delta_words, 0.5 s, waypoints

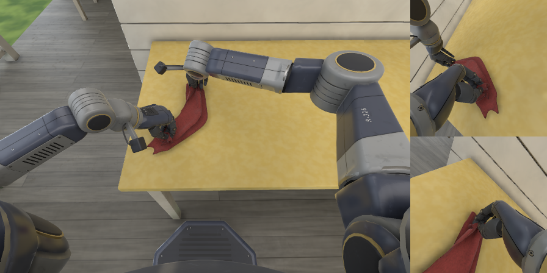R -41 487 511, 0 100 3, -11 -3 99, 0, tips 11 56 117, 24 52 124, 4 61 127, -12 51 121, -28 54 109. L -119 488 305, 2 100 2, -75 3 -66, 0, tips 16 -47 121, 23 -59 126, 4 -55 125, -13 -51 122, -27 -53 110. Base. Head 0 58. Camera 1312, 0 85 53, 100 0 0

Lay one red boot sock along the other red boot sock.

R left 3 away 7 open 23t506470509i497512501m500502498r500512500l500512500 L left 4 near 4 open 21t500519504i498496499m500491501r500487500l500487500 E499500
